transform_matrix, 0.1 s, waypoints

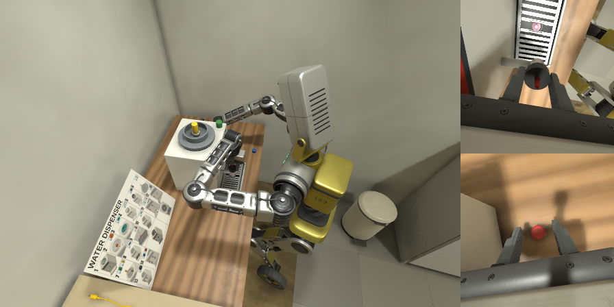R 660 -130 47, 49 18 -85, 34 -94 0, 47. L 346 42 185, 0 1 -100, -96 -29 0, 38. Base. Camera 7 610 1066, 34 -55 -76, -86 -51 -1
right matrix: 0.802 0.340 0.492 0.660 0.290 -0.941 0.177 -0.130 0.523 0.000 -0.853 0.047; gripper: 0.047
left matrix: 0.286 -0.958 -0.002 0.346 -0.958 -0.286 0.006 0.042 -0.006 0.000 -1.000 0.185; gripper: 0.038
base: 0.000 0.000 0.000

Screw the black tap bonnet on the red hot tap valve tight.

right matrix: 0.802 0.339 0.491 0.660 0.289 -0.941 0.178 -0.130 0.522 0.000 -0.853 0.047
left matrix: 0.311 -0.950 -0.009 0.346 -0.951 -0.311 0.001 0.041 -0.004 0.008 -1.000 0.186; gripper: 0.052
